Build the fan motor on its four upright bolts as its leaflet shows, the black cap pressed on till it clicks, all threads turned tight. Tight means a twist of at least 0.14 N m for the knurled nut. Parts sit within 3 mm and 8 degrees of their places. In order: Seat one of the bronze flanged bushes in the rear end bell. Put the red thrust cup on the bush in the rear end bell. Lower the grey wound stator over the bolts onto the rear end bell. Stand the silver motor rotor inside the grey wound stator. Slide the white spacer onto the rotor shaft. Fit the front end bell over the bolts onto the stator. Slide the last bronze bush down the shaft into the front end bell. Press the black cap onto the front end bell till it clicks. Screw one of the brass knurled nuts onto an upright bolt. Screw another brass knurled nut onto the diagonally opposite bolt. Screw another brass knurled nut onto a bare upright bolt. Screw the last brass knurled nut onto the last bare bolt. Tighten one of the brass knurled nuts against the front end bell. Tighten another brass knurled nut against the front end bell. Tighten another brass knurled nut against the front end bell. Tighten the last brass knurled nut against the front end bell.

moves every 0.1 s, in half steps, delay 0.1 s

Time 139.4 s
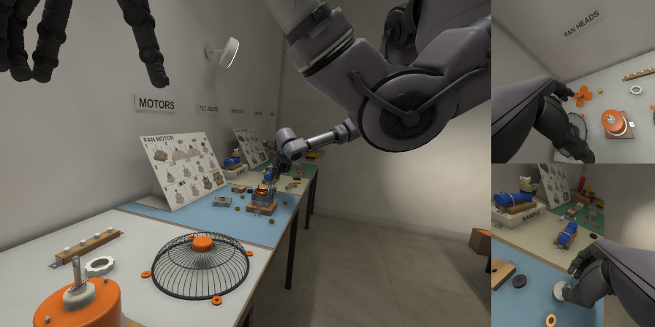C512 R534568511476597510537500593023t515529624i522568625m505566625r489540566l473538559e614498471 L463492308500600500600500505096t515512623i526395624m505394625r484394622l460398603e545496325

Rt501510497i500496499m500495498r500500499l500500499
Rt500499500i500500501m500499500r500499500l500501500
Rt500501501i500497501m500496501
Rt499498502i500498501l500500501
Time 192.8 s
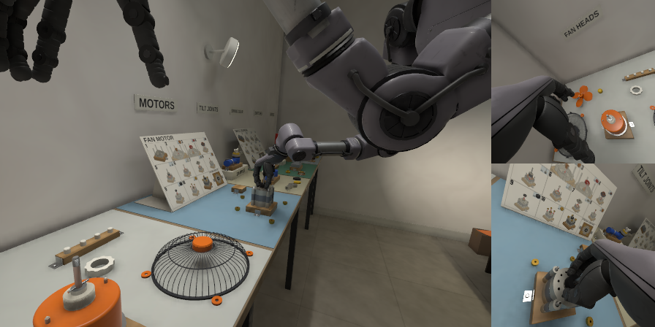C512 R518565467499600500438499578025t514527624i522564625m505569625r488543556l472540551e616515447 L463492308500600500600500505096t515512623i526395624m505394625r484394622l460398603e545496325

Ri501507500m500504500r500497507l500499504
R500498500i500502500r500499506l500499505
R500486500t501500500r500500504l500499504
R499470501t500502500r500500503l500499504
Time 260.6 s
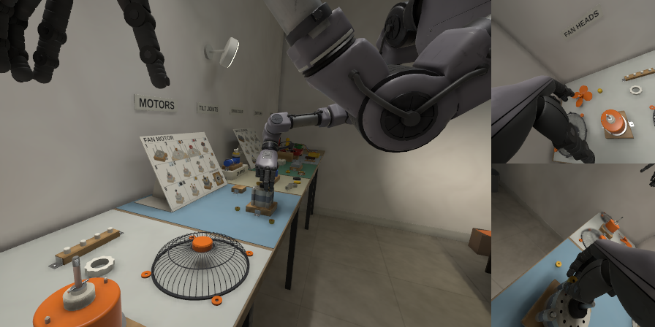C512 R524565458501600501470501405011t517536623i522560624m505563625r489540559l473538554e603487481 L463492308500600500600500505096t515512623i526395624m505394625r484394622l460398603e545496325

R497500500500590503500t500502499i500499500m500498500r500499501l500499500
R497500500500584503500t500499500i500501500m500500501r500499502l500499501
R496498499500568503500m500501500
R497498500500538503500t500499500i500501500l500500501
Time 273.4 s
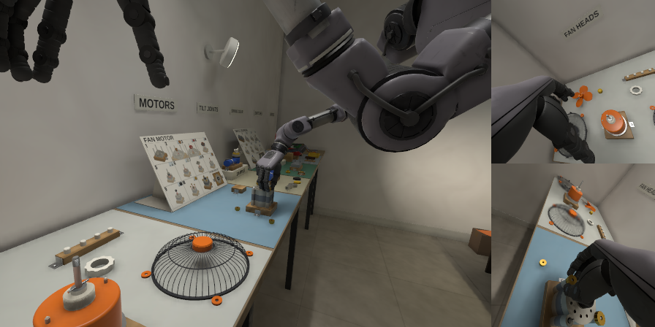C512 R524565459500600501435501424015t516534623i522563624m505564625r488541558l472539553e610480485 L463492308500600500600500505096t515512623i526395624m505394625r484394622l460398603e545496325

R500496500499394499500i500498500
R499498499499388499500t499500500i500502501m500499500r500499508l501498506
R499500499500384500500t499505499i500499500m500496499r500499506l500498505
R499498499501402499500t500511497i500497499m500494498r500500501l500500501
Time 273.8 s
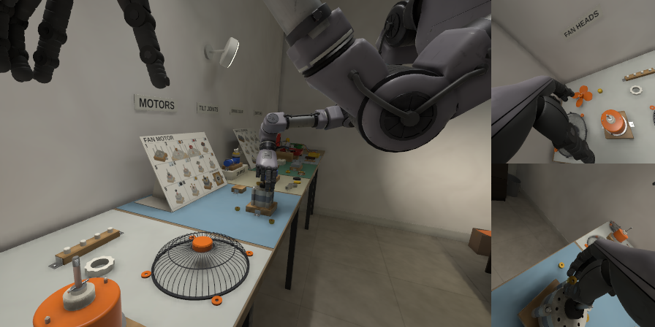C512 R524565459499600500506500400015t516534623i522563625m505564625r489541560l473539555e596495475 L463492308500600500600500505096t515512623i526395624m505394625r484394622l460398603e545496325

R499498499500442497500t500512497i500495499l500500498
R500498497500494497500t499512496i500496499m500494498
R500500497500552497500r500500497l500500498
R501500496499592499500t498510496l500500498
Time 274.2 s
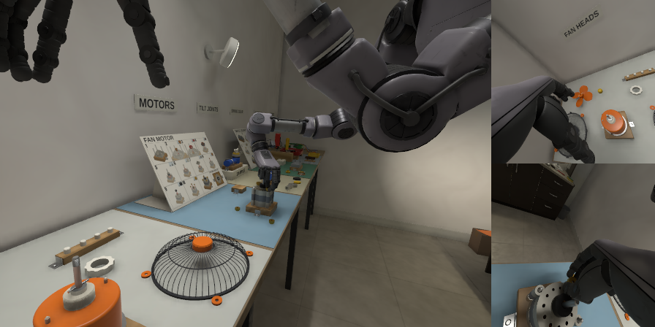C512 R524565459499600500546501411011t518536624i522560624m505562625r489541561l473538556e587503466 L463492308500600500600500505096t515512623i526395624m505394625r484394622l460398603e545496325

R501500496497608500500t499507498i500501500m500496499r500501497l500500498
R498500496499610501500t500508498i500499500m500495498r500501497l500501498
R499500499500606500500t500510497m500494498l500501498
R497500500499600501500t500509497m500495498r500501499
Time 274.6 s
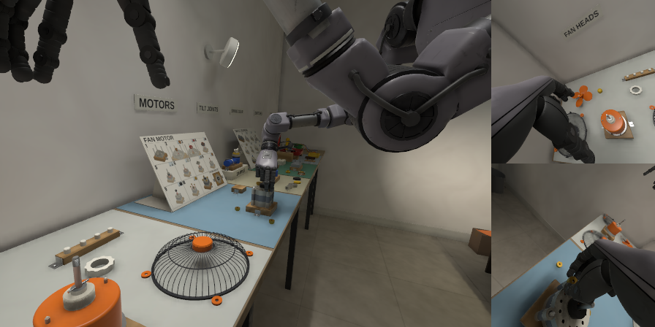C512 R524565459500600501484501401012t516535623i522560624m505563625r488541558l473538554e603488481 L463492308500600500600500505096t515512623i526395624m505394625r484394622l460398603e545496325

R497500500500590503500t500503499i500499499m500498499r500500501l500499500
R497500500500584503500t500499500i500500499m500499500l500499501
R496500499500572503500t500498500m500500499
R497498500500544503500i500501500m500501500l500500501
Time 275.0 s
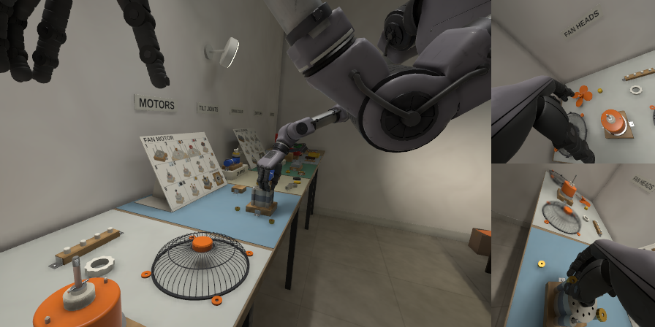C512 R524565458501600500418501442013t516535624i522561624m505564625r488542557l473538553e614480484 L463492308500600500600500505096t515512623i526395624m505394625r484394622l460398603e545496325

R499498501500508503500
R499500504500466500500
R500502503501434499500
R499500504501418499500m500499500
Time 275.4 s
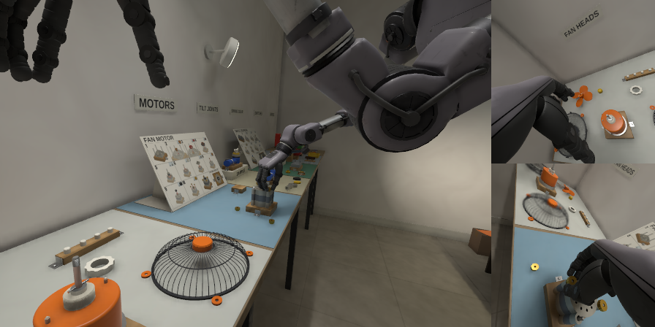C512 R524565458500600500414500450016t516533624i522563624m505565625r488542557l473538553e617481483 L463492308500600500600500505096t515512623i526395624m505394625r484394622l460398603e545496325

R501500501500410500500t499500500
R501498499497402500500
R499496499499396499500i500498500
R499496499499390499500t499498501i500503501r500498509l500500506
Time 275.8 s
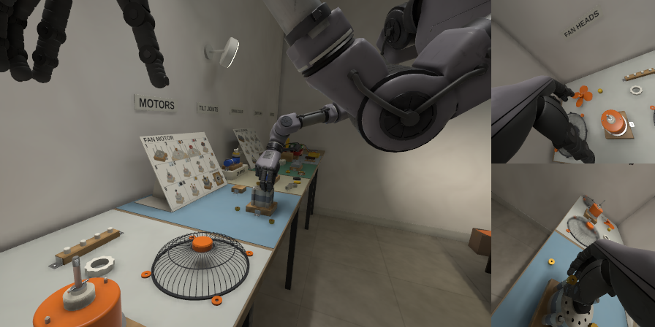C512 R524565459499600501454501411016t516534623i522564624m505565625r488542557l473538554e605485483 L463492308500600500600500505096t515512623i526395624m505394625r484394622l460398603e545496325

R499498499499386499500
R499498499500394497500t500504499i500499500m500497499r500499506l500500504
R499498499500430497500t501511497i500495499m500494498r500501498l500500498
R497498497500482497500t500513495i499493498m500493497r500500497
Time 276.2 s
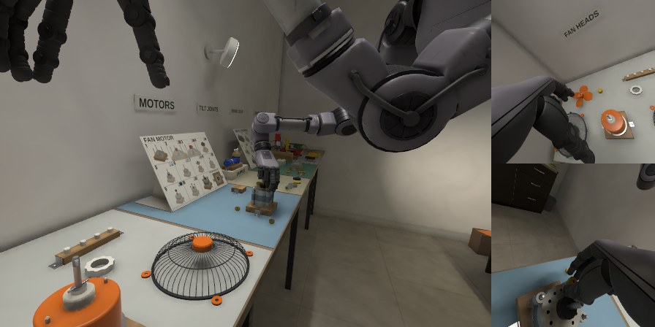C512 R524565459499600500540500408016t516533624i522565625m505564625r489540566l473538559e589502468 L463492308500600500600500505096t515512623i526395624m505394625r484394622l460398603e545496325

R499500499500540500500t499513496r500500497
R500500497500586500500i500497499m500493498r500500497l500500498
R500498497499606499500t499510497i500499500m500494498l500500498
R498498496497610500500t500508497m500494498r500500497l500500498
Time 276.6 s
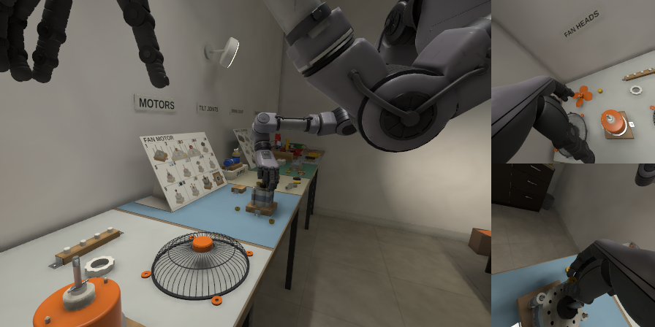C512 R524565459499600501518501402011t517535624i522560624m505563625r489540562l473538556e594498472 L463492308500600500600500505096t515512623i526395624m505394625r484394622l460398603e545496325

R499500499499604501500t500509497i500498500m500493498r500501497l500501498
R499500499499602501500t500510497
R497500500499594501500t500504499i500499500m500497499r500500501l500500499
R497500500500584503500t500499500i500500499m500500499l500499501
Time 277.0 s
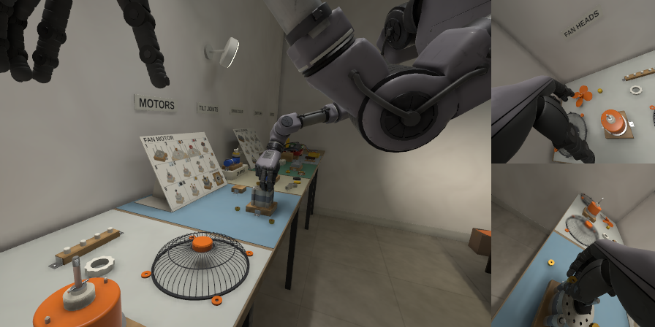C512 R524565458501600501443501418011t517536623i522561624m505563625r488541558l473539553e608481484 L463492308500600500600500505096t515512623i526395624m505394625r484394622l460398603e545496325

R497500500500578503500i500501500
R497498500500550503500t500499500m500501500
Ri500501500
R499500501
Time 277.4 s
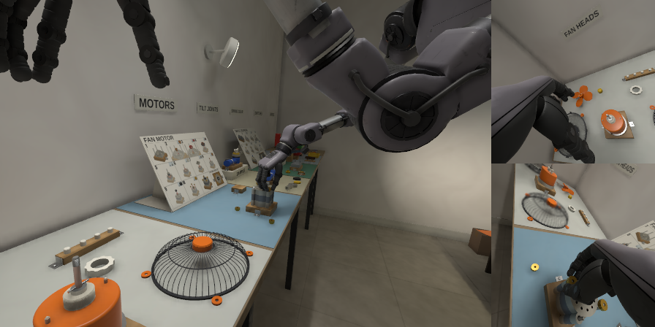C512 R524565458500600500409500458015t517534624i522562624m505564625r489541560l473538554e618483481 L463492308500600500600500505096t515512623i526395624m505394625r484394622l460398603e545496325

hold
Rm500499500
Rt499500500
R499500501500486500500
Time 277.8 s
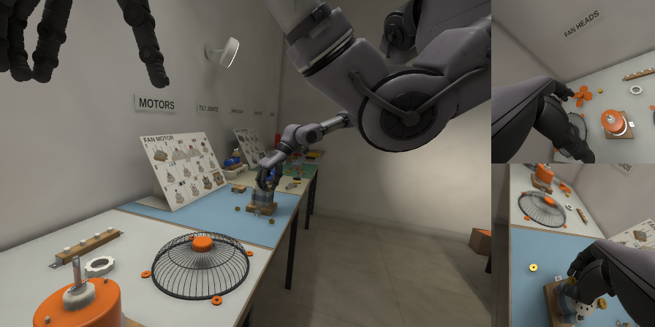C512 R524565458500600500409500459015t517533624i522563624m505564625r489541560l473538554e619484481 L463492308500600500600500505096t515512623i526395624m505394625r484394622l460398603e545496325

R500502503500454500500
R500500503500430500500
R500498503500418500500
R500498500499410499500i500499500
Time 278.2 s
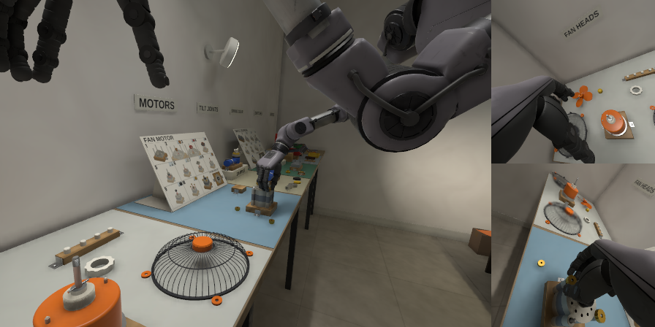C512 R524565459500600501430500428016t516533624i522564624m505564625r489541560l473538554e612480485 L463492308500600500600500505096t515512623i526395624m505394625r484394622l460398603e545496325

R501498499499402499500
R501498499499394499500
R500498500499388499500t499501500i500500501r500500506l500500505
R499500499501388499500i500498501
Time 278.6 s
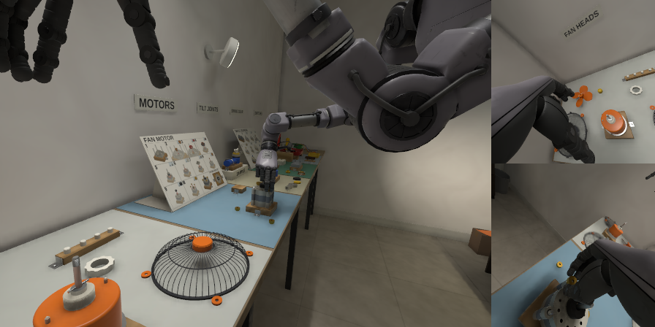C512 R524565459499600500487500401016t516533624i522563624m505564625r489541560l473538554e600491479 L463492308500600500600500505096t515512623i526395624m505394625r484394622l460398603e545496325

R499498499501402499500t499498500r500500505
R500498497500446497500t499501500i500500499m500499500
R499498499500500497500t499507498i500499499m500497499r500500499l500500499
R497500500501556499500t499513496i500496498m500494498r500500497l500500497
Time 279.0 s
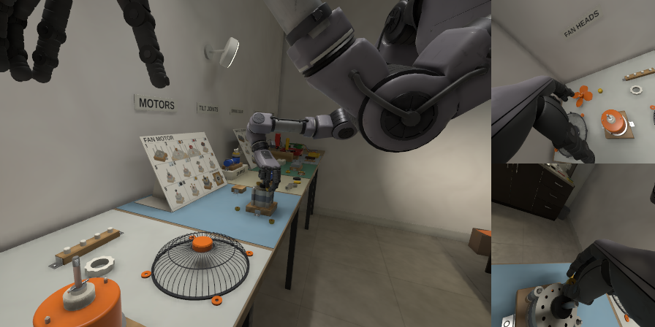C512 R524565459499600499548500412015t517532624i522562625m505563625r489540566l473538559e587504466 L463492308500600500600500505096t515512623i526395624m505394625r484394622l460398603e545496325

R500500500501594499500t500514495i500495498m500494497
R503500497499608499500t500513496i500495499m500494498r500500497l500500498
R500498497497610500500r500500497l500500498
R500498497499604501500l500500498
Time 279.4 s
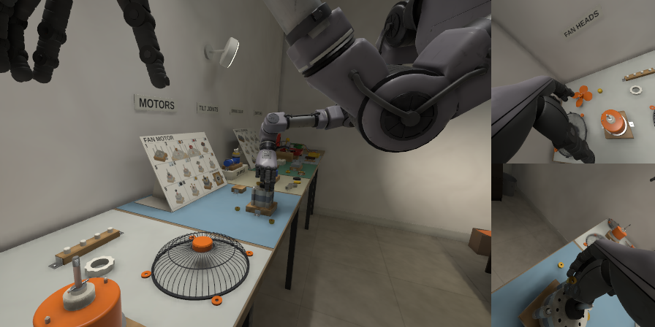C512 R524565459500600501482501402012t516535624i522561624m505563625r489540562l473538556e599493478 L463492308500600500600500505096t515512623i526395624m505394625r484394622l460398603e545496325

R500500500501600501500t501509497i500496499m500495498
R499500499499590501500t500503499i500499499m500498499r500500501l500500501
R499500499499584501500t500499500i500500499m500500499
R499498499500570503500m500501500
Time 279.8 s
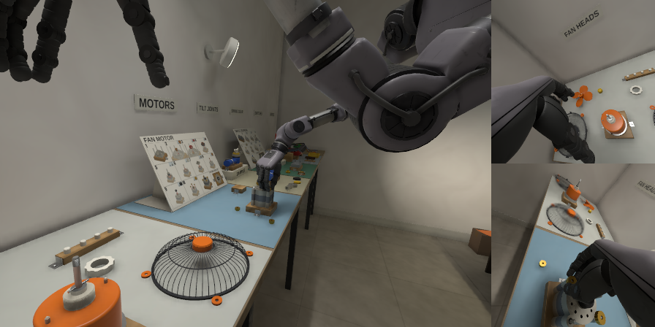C512 R524565458501600500422501438013t516535624i522562624m505563625r489540561l473538555e611479485 L463492308500600500600500505096t515512623i526395624m505394625r484394622l460398603e545496325

R499498499500540503500t500499500i500501500m500501500
R499500501500504503500
R500502503500462500500
R500500503501432499500
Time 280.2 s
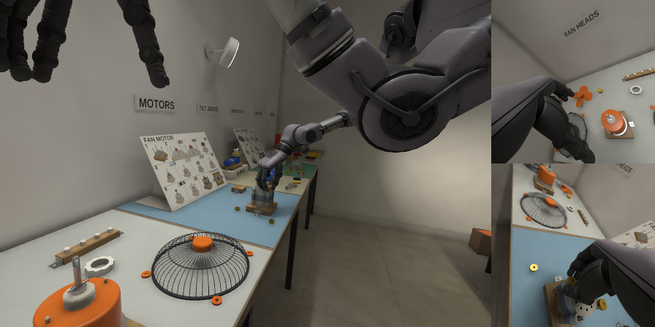C512 R524564458500600500410500457016t516533624i522563624m505564625r489540562l473538556e618483482 L463492308500600500600500505096t515512623i526395624m505394625r484394622l460398603e545496325

R499498504501418499500
R500498500500410500500
R501498499497400500500
R501498499497394500500i500498500m500499500
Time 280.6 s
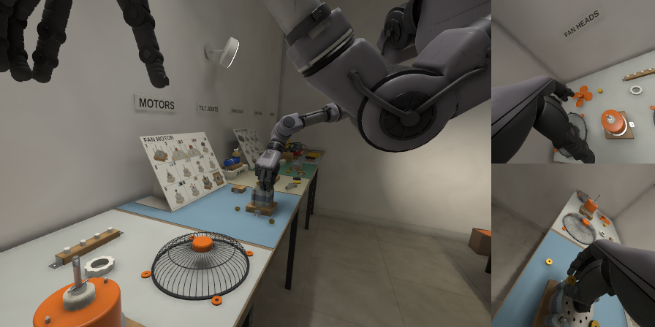C512 R524565459500600501447501415016t516533624i522564625m505565625r489540562l473538556e608482484 L463492308500600500600500505096t515512623i526395624m505394625r484394622l460398603e545496325

R499498499499390499500t499500501i500502501m500501501r500500504l500500504
R499498499500386497500t499501500i500501501m500499500
R499498499500396497500t500508498i500498500m500496499r500500501l500500501
R499498499500438497500t501514495i499493498m500493497r500500497l500500497
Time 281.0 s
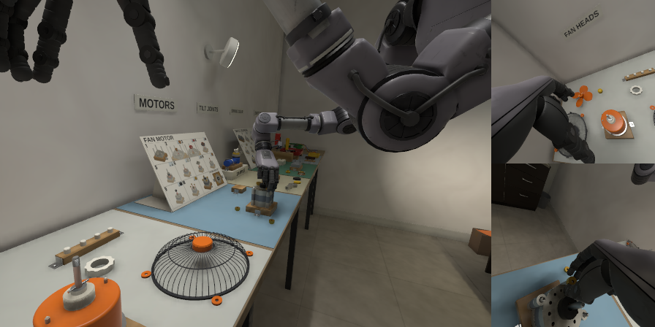C512 R524565459499600500533500406017t516533624i522565625m505564625r489540565l473538559e592499472 L463492308500600500600500505096t515512623i526395624m505394625r484394622l460398603e545496325

R500498497500486497500t500514495m500493497r500500497l500500497
R500498497500546500500t499514496i500495499m500494498r500500497l500500498
R500500497500590500500i500498499r500500497l500500498
R501498496499606499500t500514495l500500498
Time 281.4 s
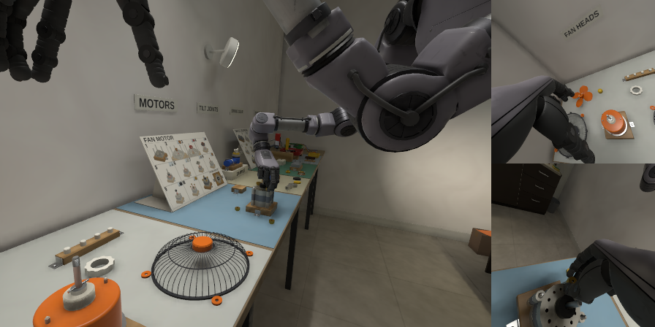C512 R524565459499600501526501403011t516536624i522560624m505563625r489540561l473538556e590501469 L463492308500600500600500505096t515512623i526395624m505394625r484394622l460398603e545496325

R498498496497608500500t500511496i500498499r500501497l500500498
R497500497499604501500t500513495i500497499m500492497r500501497l500501498
R499500499500600503500t500511496m500493497
R497500500500594503500t500504499i500499500m500497499r500499500l500500499
